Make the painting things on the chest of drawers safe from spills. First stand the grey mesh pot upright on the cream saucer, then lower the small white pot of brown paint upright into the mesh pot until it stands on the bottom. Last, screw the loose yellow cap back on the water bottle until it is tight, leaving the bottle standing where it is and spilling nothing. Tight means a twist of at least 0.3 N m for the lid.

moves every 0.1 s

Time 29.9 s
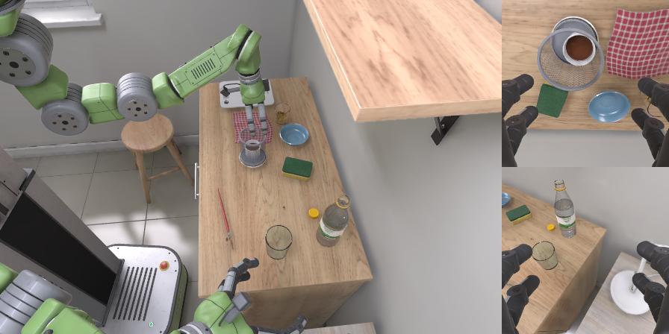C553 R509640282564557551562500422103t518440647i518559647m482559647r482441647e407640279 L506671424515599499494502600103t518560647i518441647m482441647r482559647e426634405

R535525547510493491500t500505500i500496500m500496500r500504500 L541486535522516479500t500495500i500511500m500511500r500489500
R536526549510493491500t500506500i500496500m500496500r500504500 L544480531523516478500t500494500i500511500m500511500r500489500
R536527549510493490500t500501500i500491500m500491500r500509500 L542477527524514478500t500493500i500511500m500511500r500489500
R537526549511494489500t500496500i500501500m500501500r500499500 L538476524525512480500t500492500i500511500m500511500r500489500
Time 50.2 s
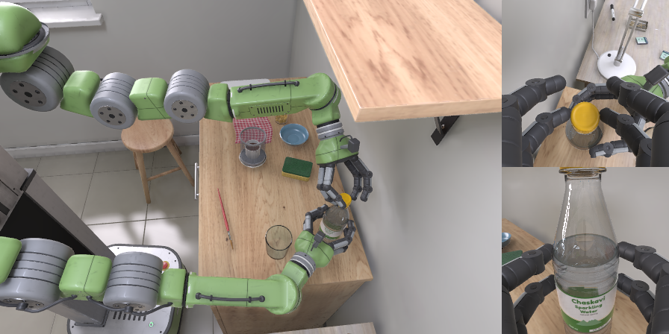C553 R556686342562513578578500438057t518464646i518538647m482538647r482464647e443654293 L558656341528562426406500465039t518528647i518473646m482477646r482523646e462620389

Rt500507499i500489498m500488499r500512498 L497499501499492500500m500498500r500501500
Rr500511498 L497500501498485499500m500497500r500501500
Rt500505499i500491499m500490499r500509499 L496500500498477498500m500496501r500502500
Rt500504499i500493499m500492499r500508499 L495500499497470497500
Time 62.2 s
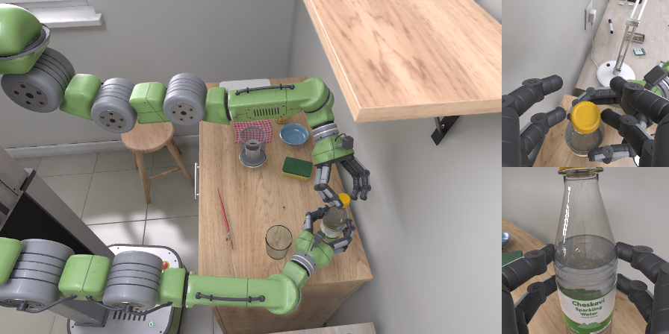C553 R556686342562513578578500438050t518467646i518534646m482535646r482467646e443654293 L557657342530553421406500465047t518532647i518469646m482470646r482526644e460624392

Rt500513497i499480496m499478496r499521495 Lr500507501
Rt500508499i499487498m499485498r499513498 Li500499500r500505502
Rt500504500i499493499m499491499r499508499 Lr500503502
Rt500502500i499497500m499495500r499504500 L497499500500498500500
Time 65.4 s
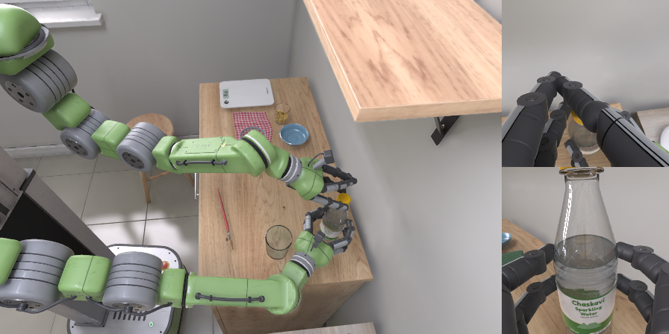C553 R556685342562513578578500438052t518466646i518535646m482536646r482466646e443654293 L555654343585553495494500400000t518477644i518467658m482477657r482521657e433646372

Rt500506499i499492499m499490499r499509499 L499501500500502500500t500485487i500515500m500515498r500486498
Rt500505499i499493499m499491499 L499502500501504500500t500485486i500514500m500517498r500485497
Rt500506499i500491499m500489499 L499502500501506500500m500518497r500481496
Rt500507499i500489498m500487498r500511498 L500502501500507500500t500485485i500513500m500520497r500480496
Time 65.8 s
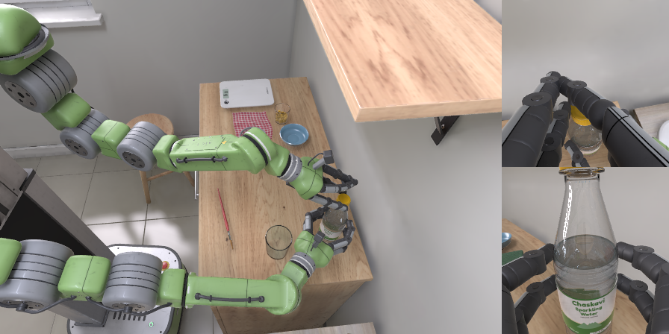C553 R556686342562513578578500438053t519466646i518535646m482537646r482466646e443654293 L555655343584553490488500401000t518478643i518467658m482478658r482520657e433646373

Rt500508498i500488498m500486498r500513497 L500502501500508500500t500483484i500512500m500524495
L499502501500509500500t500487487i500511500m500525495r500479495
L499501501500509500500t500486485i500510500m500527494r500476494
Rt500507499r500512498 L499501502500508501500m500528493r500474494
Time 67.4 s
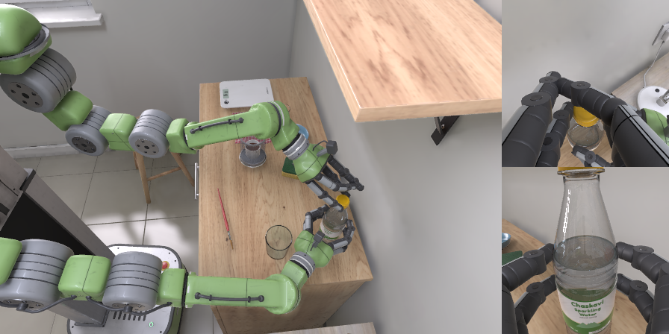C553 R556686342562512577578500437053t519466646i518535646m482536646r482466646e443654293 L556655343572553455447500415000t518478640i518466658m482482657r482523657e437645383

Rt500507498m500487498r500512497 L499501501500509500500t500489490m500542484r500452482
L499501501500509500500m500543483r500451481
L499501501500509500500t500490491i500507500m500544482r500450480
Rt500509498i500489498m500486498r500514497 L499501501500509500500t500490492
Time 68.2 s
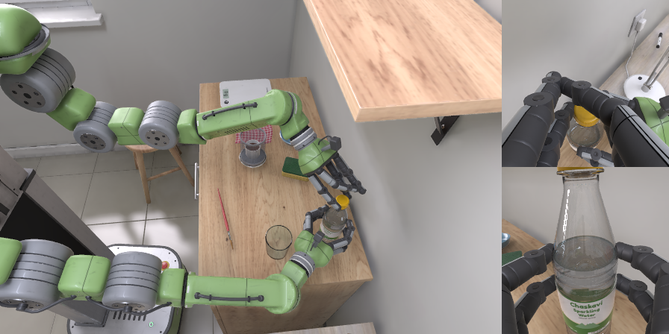C553 R556686342562512577578500437051t519466646i518534646m482535646r482466646e443655293 L556655343559553439428500430000t518480641i518467658m482482657r482523657e443641387

Rt500506499i500492499m500489499r500511498 L499501501500509500500t500489491i500508498
Rt500505499i500494500m500492499r500509498 L499501501500508500500t500488491i500506498m500549478
Rt500504499i500495500 L498501500500506500500i500510498
Rm500493499r500509498 Lt500493494i500513498
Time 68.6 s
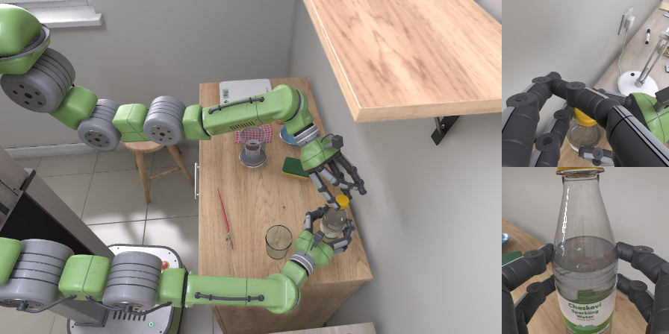C553 R556685342562512577578500437052t519466646i518534646m482536646r482466646e443655294 L556655343554553434423499436000t518474638i518467656m482482657r482523657e446639388

Rt500505499i500494499m500492499 L498500500501502500500t500493493
Rt500506499i500492499m500490499r500510498 Lt500492493i500511499
Rt500508498i500490498m500487498r500513497 Lt500494494i500510500
Ri500489498r500514497
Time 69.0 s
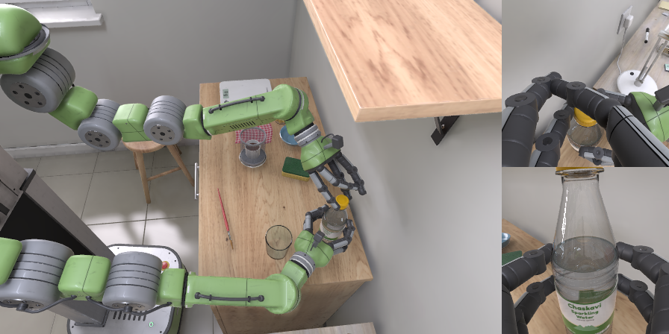C553 R556685342562512577578500437052t519466646i518534646m482536646r482466646e443655293 L556655343553553434422500437000t518474638i518467656m482483657r482524657e446638388

L499501501500502500500t500492492
Ri500490499m500488499 L499501501500503500500t500494494
Rt500507499i500491499r500512498 L499501501500506500500t500493493i500510500
Rt500506499i500492499m500489499r500511498 L499501501501508500500t500494494i500512500
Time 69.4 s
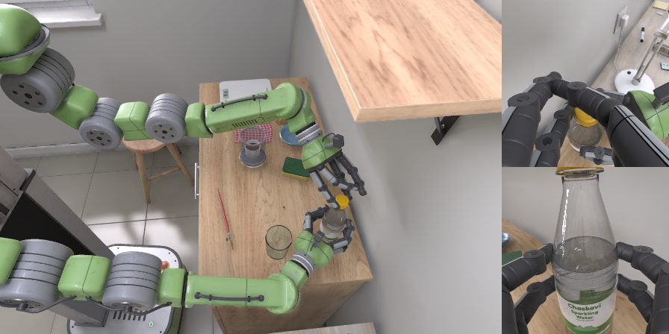C553 R556685342562512577578500437052t519466646i518534646m482536646r482466646e443654293 L556655343550553431419500441000t518475638i518467657m482483657r482524658e448637389

Rm500490499 L499501501501510500500t500493493i500511500
Rt500505499i500493499m500491499r500510498 L499501501500511500500t500492492
Rm500492499 L500501501500511500500t500493493i500510500
Ri500494499r500509498 L500501501501511500500t500492492m500546480
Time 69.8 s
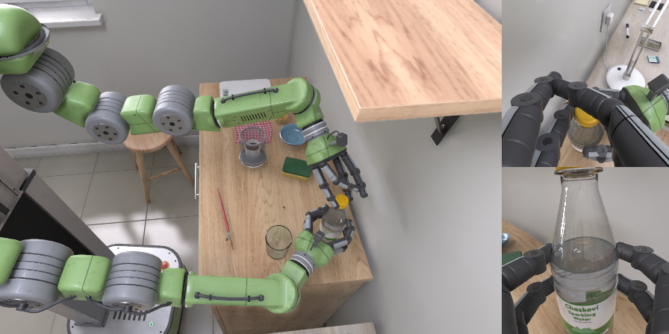C553 R556685342562512577578500437052t519466646i518534646m482535646r482466646e443655294 L556655343540553425412499452000t518476638i518467657m482483657r482524657e453632391

Ri500494500m500493500 L499501501501510500500t500491492
Rm500492500 L498501501501507500500t500491492i500509500r500449480
Rt499506499i500493499m500491499r500510498 L498501501500504500500t500492493
Ri500492499m500489499r500511498
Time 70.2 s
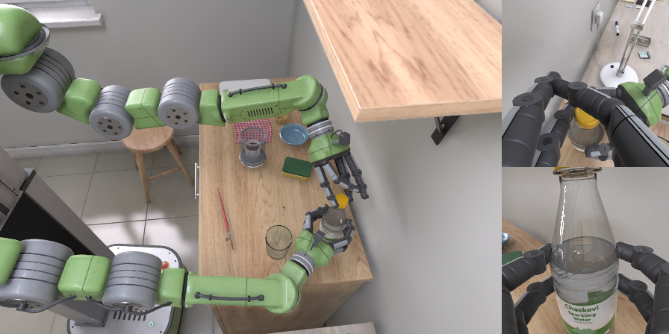C553 R556685342562512577578500437052t519466646i518534646m482536646r482466646e443655294 L556655343534553422409499459000t518476638i518466657m482484657r482524657e457628392

Lt500491492i500510499
Rm500490499r500510498 Lt500491493
Rt500506499i500493499 Lt500493494i500514498m500504499r500486498
Lt500497497i500509499m500499500r500491499
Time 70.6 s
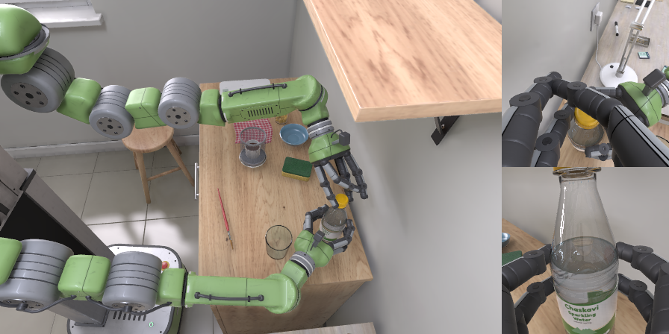C553 R556685342562512577578500437052t518466646i518534646m482536646r482466646e443655294 L556655343534553422409499459000t518475638i518468657m482482657r482524658e457628392

L498501501501501499500t500522512i500492500m500483501r500508500
Lt500556519i500469496m500463497r500531496
Lt500587512i500455489m500451491r500546491
L498498500t500582497i500461488m500457489r500544489
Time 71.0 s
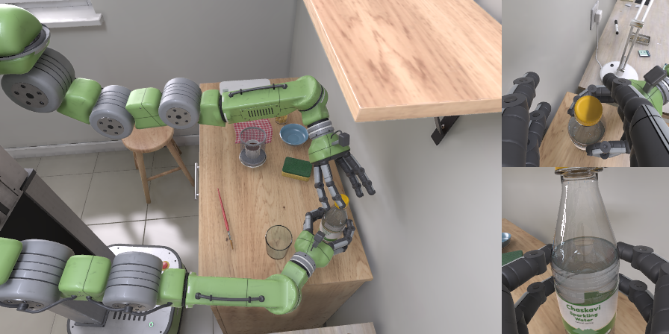C553 R556685342562512578578500438052t518467646i518535646m482536646r482467646e443654293 L556656343534553422408500460089t518542657i518437652m482445654r482554654e457628392

Lt500551491i500477492
Lt500523492i500491497
Lt500506498
Rr500508499e506489500 Lt500501499i500502500e503492500
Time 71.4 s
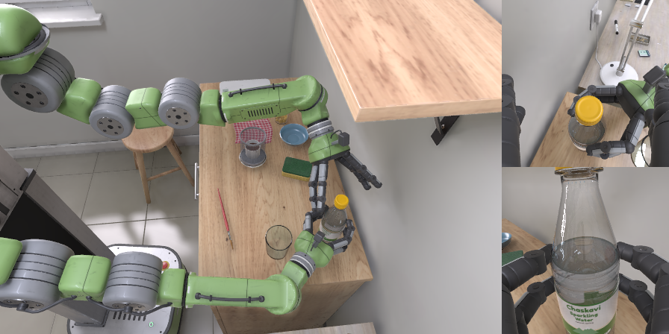C553 R556686342562512578578500438052t518467646i518535646m482536646r482467646e443654293 L556656343534553422408500460126t518577647i518422646m482426647r482574647e457628392

Rt500502500i500496500m500495500r500504500 L497497502t500499500i500503501
Rt500499500i500500501m500501500r500500501 L496494504t500499500i500502500e501498502
Ri500501500r500499500e502499500 L494491509i500499498e501506504
Rt500498500i500501500m500502500r500499500 L492483514t500499500i500497497e499503507
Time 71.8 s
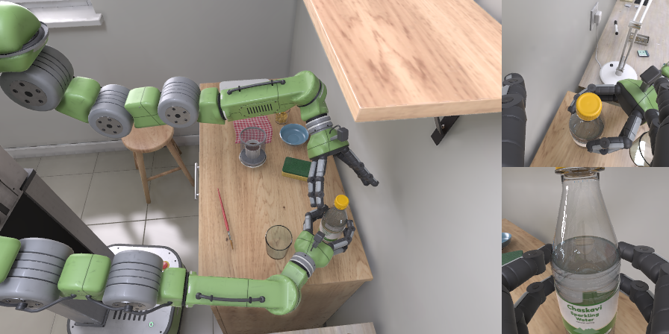C553 R556686342562512578578500438055t518465646i518536647m482538647r482465647e444652293 L555653346534553423408500460126t518576647i518429650m482426647r482574647e456628393

Rt500498500i500502499m500502500r500498499 L490479518i500496497e497497509
Rt500497500i500503500m500503500r500497500 L489477519e497493510
R497498499t500491500i500509500m500508500r500490500e501500499 L489477520e499492510
R496497497t500486500i500516500m500513500r500485500e498503499 L489478518t500499500i500499499e500492509
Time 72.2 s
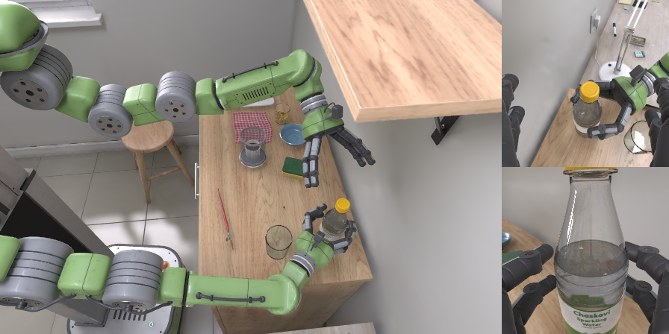C553 R556686342562512578578500438067t518459646i518542647m482543647r482460647e444652293 L551644354534553422409500460126t518575647i518426647m482426647r482574647e454627397

R493495493t500483500i500522499m500516500r500482500e499503499 L491482515e500493508
R489492488i500514499m500511500 L494487510
R484490482t500493500i500505500 L496493505
R480489477 L497497501
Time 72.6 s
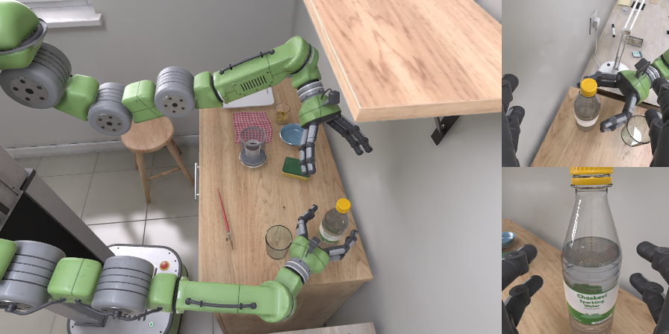C553 R552683338562513578578500438097t518445646i518559646m482556647r482445647e438655291 L550640358534553422408500460126t518574647i518426647m482426647r482574647e453625399

R479485475
R478485474i500498500
R482487478i500499500
R487491484
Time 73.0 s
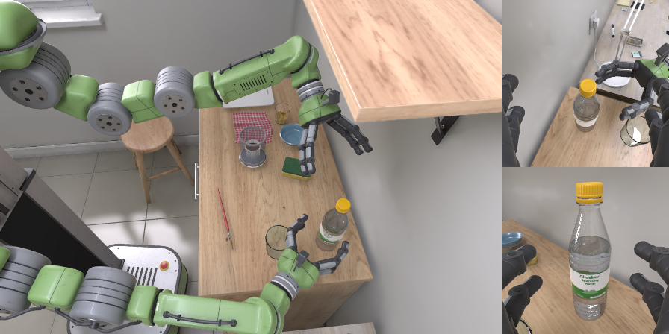C553 R544677327562513577578500438096t518444646i518556646m482556647r482444646e429658287 L549639358534553422408500460126t518574647i518426647m482426647r482574647e453625399

R493494492
R496497497
hold
hold
hold
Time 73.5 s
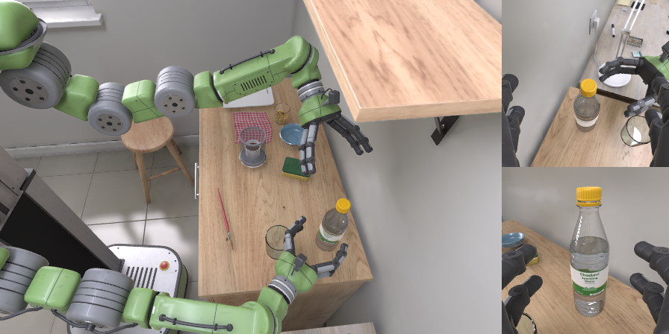C553 R543677326562512578578500438096t518444646i518556647m482556647r482444646e427659287 L550639358534553422408500460126t518574647i518426647m482426647r482574647e453625399

hold
R499500500
L498499499
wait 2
Rr500499500 L498499500
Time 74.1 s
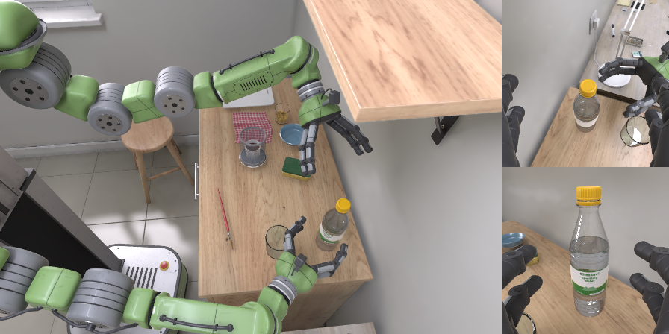C553 R543677326562512578578500438096t518444646i518556646m482556647r482444646e427659287 L550639358534553422408500460126t518574647i518426647m482426647r482574647e453625399

R497496497t500494500i500506500m500506500r500493500
R493491493t500488500i500511500m500512500r500488500
R488484487i500511500r500489500
R485478482
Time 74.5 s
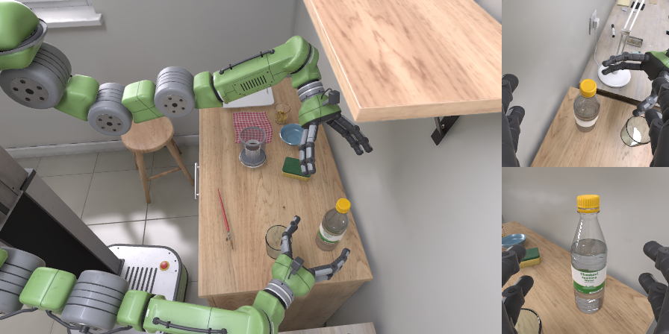C553 R540673322562512578578500438118t518433646i518567647m482567647r482433647e425659286 L550639358534553422408500460126t518574647i518426647m482426647r482574647e453625399

R483475480
R483475480
R487481484
R491488490
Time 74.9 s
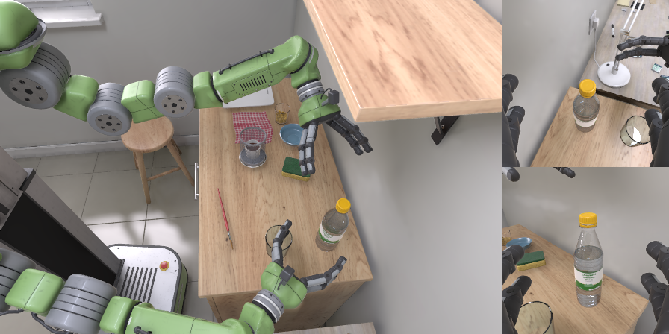C553 R534664315562513578578500438120t518432646i518568647m482568647r482432646e420658283 L549639358534553422408500460126t518574647i518426647m482426647r482574647e453625399

R495494496
hold
R499499500
hold
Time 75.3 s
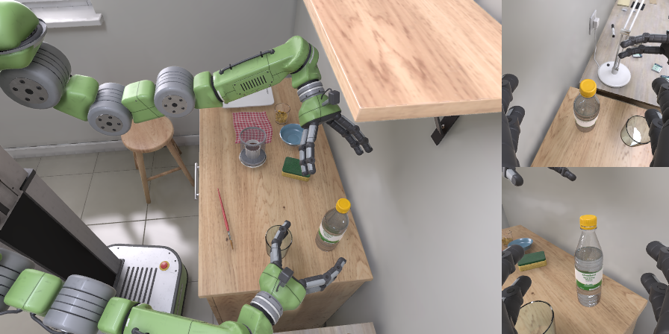C553 R533663314562512578578500438120t518432646i518568647m482568647r482432646e419658283 L550639358534553422408500460126t518574647i518426647m482426647r482574647e453625399

hold
hold
L498499500
hold
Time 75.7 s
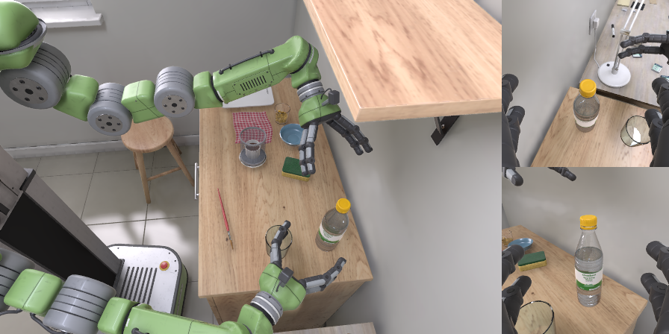C553 R533663314562512578578500438120t518432646i518568647m482568647r482432646e419658283 L549639358534553422408500460126t518574647i518426647m482426647r482574647e453625399

done
